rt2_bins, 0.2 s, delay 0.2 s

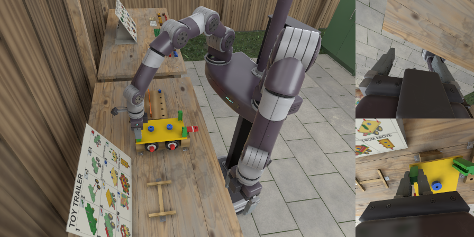R 527 -45 916, 1 -1 -100, -25 -97 1, 19. L 319 412 981, 0 0 -100, 1 -100 0, 94. Base. Camera 673 668 1693, -31 -65 -69, -91 41 3

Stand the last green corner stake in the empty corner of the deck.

0 128 128 128 128 128 128 146 128 128 128 128 128 128 0 128 128 128
